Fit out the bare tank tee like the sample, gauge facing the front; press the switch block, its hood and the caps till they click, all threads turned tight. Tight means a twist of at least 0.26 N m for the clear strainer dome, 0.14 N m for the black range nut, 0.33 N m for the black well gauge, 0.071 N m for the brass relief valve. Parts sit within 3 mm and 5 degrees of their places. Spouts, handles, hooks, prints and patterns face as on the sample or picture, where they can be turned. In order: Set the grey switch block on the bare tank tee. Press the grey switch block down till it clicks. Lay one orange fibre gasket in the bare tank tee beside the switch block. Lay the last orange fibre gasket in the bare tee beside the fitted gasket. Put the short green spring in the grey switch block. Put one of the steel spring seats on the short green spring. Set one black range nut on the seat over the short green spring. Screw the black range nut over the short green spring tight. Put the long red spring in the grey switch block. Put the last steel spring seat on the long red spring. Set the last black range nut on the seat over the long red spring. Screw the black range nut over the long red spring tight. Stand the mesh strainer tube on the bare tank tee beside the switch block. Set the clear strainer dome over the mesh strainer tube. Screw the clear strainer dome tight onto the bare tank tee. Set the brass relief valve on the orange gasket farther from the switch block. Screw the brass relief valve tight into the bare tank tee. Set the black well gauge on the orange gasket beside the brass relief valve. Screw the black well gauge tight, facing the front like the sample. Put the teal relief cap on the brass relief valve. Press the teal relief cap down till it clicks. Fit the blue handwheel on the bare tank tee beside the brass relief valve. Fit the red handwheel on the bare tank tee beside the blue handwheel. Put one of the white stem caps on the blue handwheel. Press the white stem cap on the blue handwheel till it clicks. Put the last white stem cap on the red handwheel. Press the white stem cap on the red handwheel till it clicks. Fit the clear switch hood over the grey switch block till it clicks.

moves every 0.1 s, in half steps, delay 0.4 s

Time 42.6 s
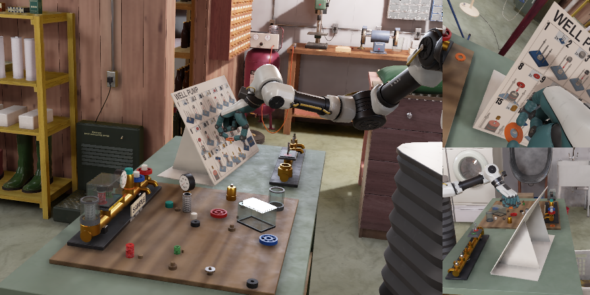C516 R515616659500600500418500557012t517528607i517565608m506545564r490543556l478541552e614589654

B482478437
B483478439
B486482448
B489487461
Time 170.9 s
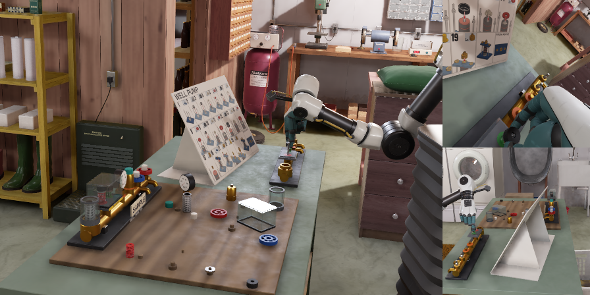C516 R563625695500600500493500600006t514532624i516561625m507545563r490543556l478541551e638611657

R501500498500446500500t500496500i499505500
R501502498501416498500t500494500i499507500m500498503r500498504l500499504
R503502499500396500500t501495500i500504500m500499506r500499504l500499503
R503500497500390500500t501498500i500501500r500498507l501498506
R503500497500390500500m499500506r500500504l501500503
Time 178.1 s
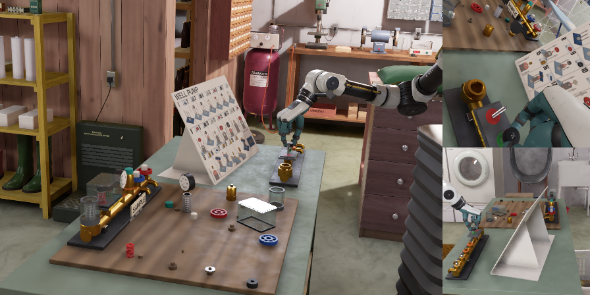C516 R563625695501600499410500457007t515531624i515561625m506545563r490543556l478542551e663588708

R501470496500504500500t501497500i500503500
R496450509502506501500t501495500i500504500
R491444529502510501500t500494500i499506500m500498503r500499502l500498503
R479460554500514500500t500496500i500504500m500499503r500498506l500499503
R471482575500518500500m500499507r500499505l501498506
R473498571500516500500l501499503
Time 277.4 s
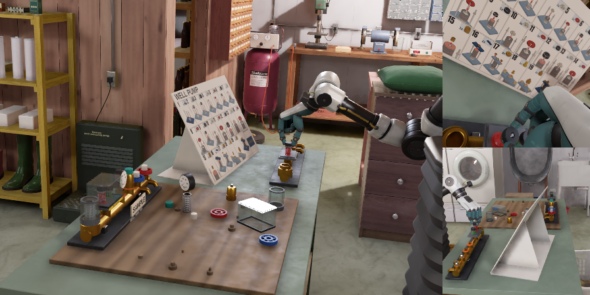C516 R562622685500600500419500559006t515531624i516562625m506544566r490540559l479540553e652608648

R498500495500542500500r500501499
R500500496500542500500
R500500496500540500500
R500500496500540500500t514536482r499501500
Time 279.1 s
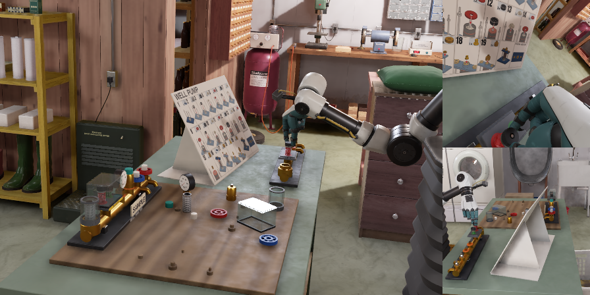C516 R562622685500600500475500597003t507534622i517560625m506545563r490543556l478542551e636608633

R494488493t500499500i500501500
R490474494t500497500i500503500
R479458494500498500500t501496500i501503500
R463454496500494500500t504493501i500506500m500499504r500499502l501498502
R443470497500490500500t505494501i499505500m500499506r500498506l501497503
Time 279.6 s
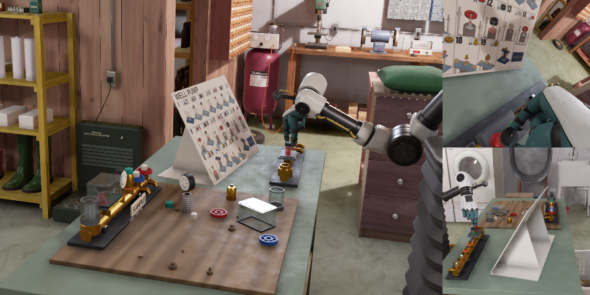C516 R562622685500600500475500597003t508534623i517560625m506545563r490543556l478542551e637608634

R428482498500488500500t505497501m500500507r500500505l501498505
R431490497500488500500t504499501i499501500m500500506r500500503l500499504
R448494495500492500500m500500505r500500502
R474498496r500500502l500500502
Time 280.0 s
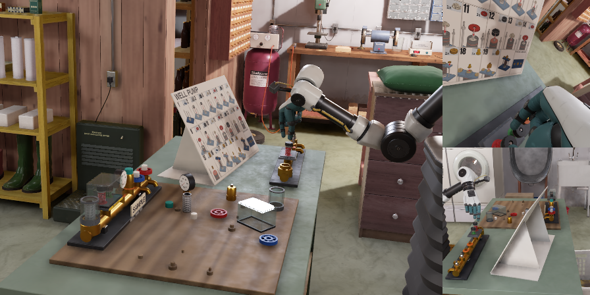C516 R559616684500600500474500597009t508530623i517564625m506545563r490543556l478542551e631605633

R493498497502498501500m500500502r500500502
Rr500500502l501500502
Rm500500501
R501502496r500500501l500500502
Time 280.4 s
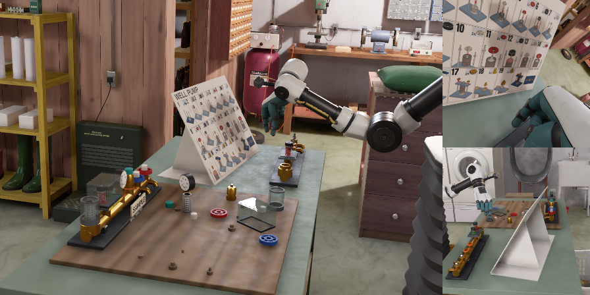C516 R545613684500600499467501594016t514525624i516568625m507544571r490541562l478539556e620598632

Rr500499501l500500501
hold
R500500496r500499501
hold
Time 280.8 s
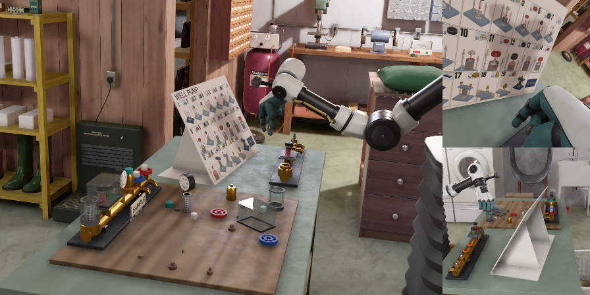C516 R543612684500600500466500594016t514525625i515568625m507544574r490541565l479539559e619598631

R501500496
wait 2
B501501503
B504503514
B507506529
R496502494500500500500 B510509544
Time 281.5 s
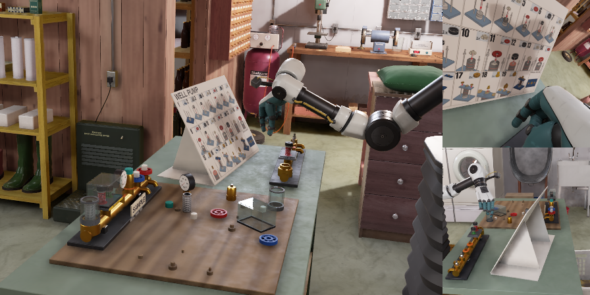C516 R543612684500600500466500594016t514525625i515568625m507544574r490540566l478539560e619598631

R496502494 B514512555
B516514564
B517515569
B517516572
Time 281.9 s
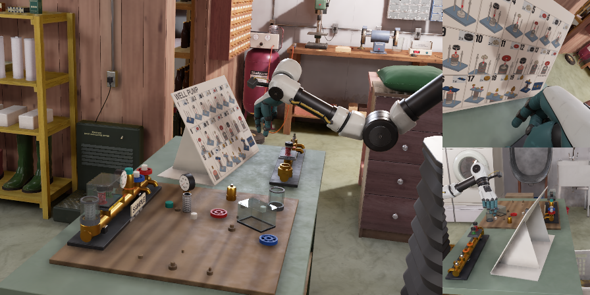C516 R537612678500600500462500592016t514525625i515568625m507544574r490540566l478539560e615598628

B517515570
B515514564
B513512555
B510510543
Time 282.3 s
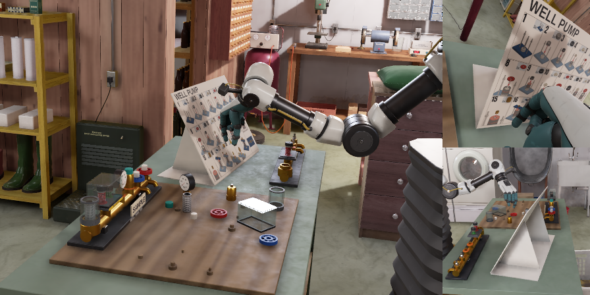C516 R510613646500600500445500584016t514525625i515568625m507544574r490540566l478539560e596598612

B507506529
B504503515
hold
hold
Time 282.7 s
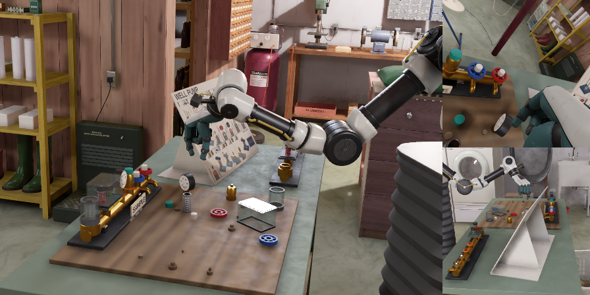C516 R489613609500600500430500571016t514525625i515568625m507544574r490540566l478539560e581598593

hold
hold
hold
R503524499t501498500i500503500
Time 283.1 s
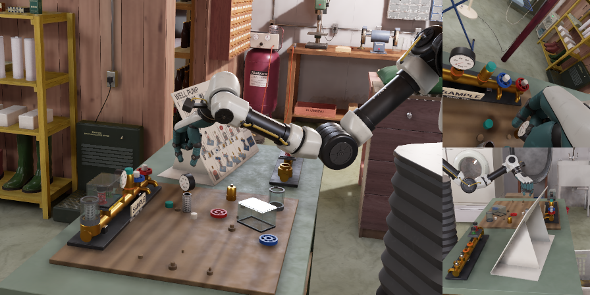C516 R485612598500600500426500567016t514525625i515568625m507544574r490540566l478539560e577598587

R504548501
R506572502
R504578501t500499500
R504574501500502500500
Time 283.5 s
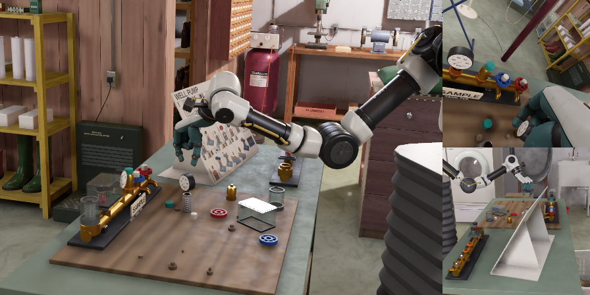C516 R485612598500600500426500567016t514525625i515568625m507544574r490540566l478539560e577598587

R503556499
R503530499
hold
hold
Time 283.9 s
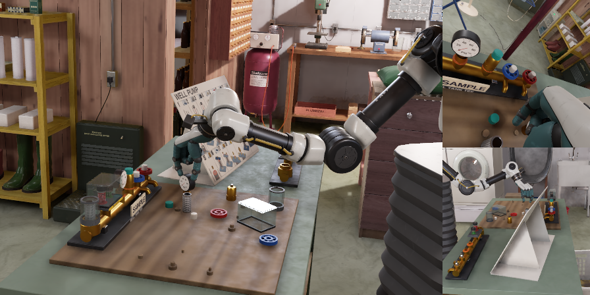C516 R485623599500600500426500567019t515523625i516571625m507544574r490540566l478539560e581601588

R503500499
hold
hold
hold
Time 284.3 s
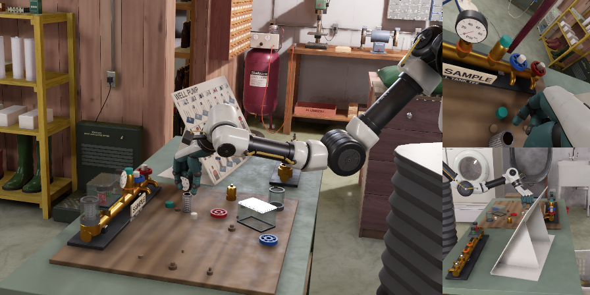C516 R485632599501600500427500568019t515523625i516571625m507544574r490540566l478539560e582603588

hold
R502498501
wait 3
R503514499
R503526499501500503500
R503532499
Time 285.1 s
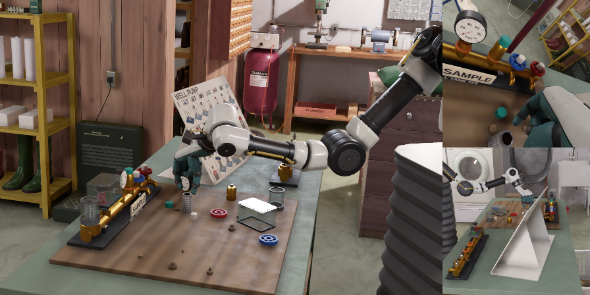C516 R485632599500600500427500568019t515523625i516571625m507544574r490540566l478539560e582602588

R503526499
R503516499
hold
hold
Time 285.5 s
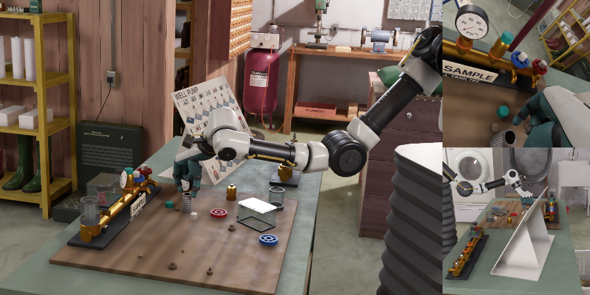C516 R485635599500600500427500568019t515523625i516571625m507544574r490540566l478539560e583603588

hold
Rt500506500i500495500
hold
Ri500495500
Rt500505500i500495500
Rt500504500i500495500
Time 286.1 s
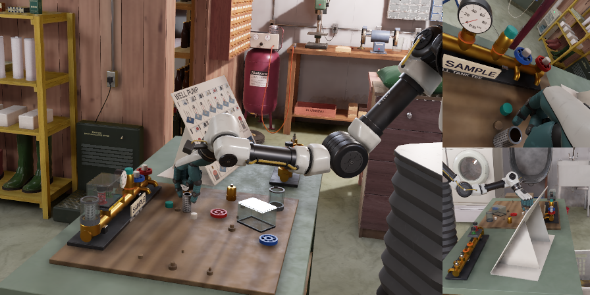C516 R485638599499600500427499568019t515523625i516571625m507544574r490540566l478539560e584604588

Rt500502500i500495500
Rt500504498i500495498
R501498498t501510497i501490497m500500497r500500497l501501498
R501486498t501515495i502487495
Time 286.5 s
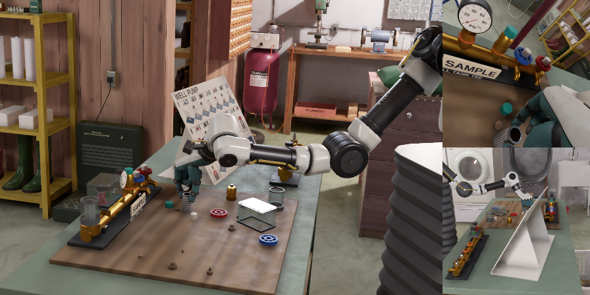C516 R485638599499600500427499568011t515529625i516566626m507544574r490540566l478539560e584604588

R501470498m500500497r500500497l501500497
R502450501t501515496i502487496m500500497r500500497l501500497
R502432501500498500500m500500497
R507418509500494500500m500500497r500500497l500500498
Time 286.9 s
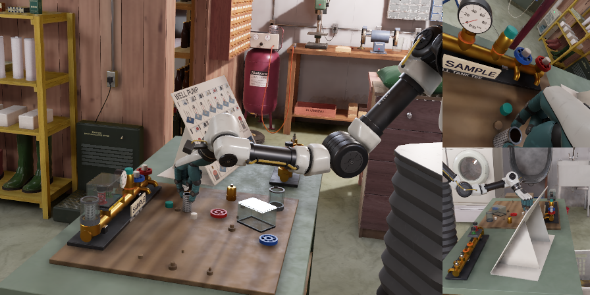C516 R485638599499600500427499568009t515530624i515563625m507544574r490540565l479539559e584604588

R512416524500490500500m500500497r500501497l500500498
R524436554500484500500
R535464580501476498500m500500497r500501497l500501498
R542486596499472497500
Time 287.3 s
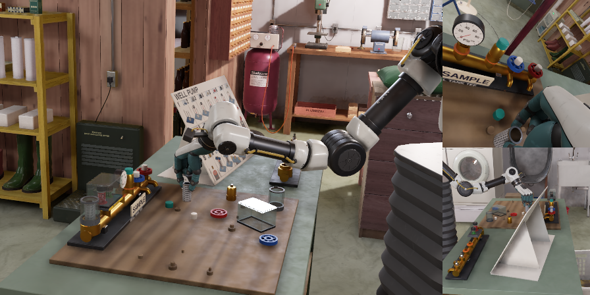C516 R485628600499600500426499568007t515531624i515563625m507544569r490540561l479539555e582602588

R543492598498472499500m500500497r500501498l500501498
R544494596500474500500
R541494589500474500500
R534494573500478500500m500501499r499501499l500501499
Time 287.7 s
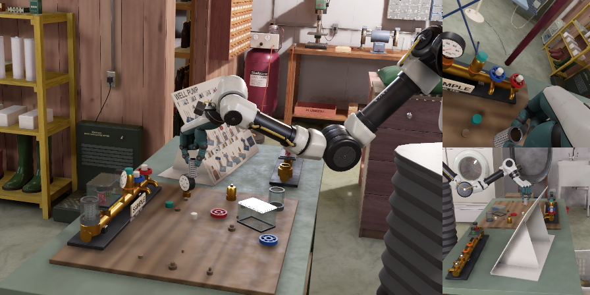C516 R489616609500600501419499559007t515531624i515563625m507544566r490541558l479540553e583603600

R525494552500484500500
R515498527
R505500508500496500500
hold
